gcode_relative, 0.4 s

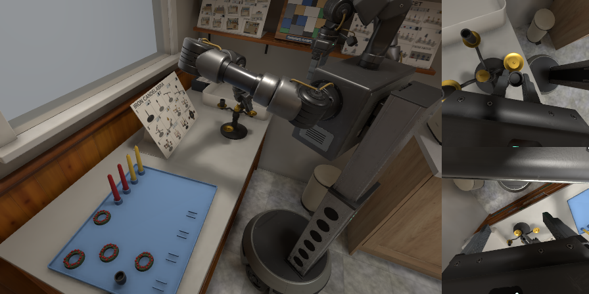R 210 14 462, 0 0 -100, -26 97 0, 110. L 462 80 204, -4 -49 -87, -100 7 0, 28. Base. Camera -224 837 766, 58 -50 -64, -61 -79 8

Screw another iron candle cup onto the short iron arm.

T2 G91 G1 X1.7 Y-31.5 Z-13.3 A-0.2 B0.0 C-2.7 S18.6
